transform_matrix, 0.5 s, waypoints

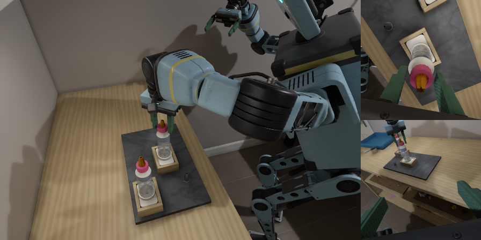R 472 -158 328, 19 88 -44, 97 -22 -1, 110. L 487 387 183, 0 0 -100, 100 0 0, 43. Camera 211 879 662, 31 -71 -63, -92 -39 -1
right matrix: 0.108 0.975 0.194 0.472 0.424 -0.222 0.878 -0.158 0.899 -0.013 -0.437 0.328; gripper: 0.110
left matrix: 0.002 1.000 0.000 0.487 1.000 -0.002 0.003 0.387 0.003 0.000 -1.000 0.183; gripper: 0.043

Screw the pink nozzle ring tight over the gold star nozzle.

right matrix: 0.108 0.975 0.194 0.472 0.424 -0.221 0.878 -0.157 0.899 -0.013 -0.438 0.329
left matrix: -0.144 0.990 0.000 0.488 0.990 0.144 0.004 0.387 0.004 0.001 -1.000 0.182; gripper: 0.020
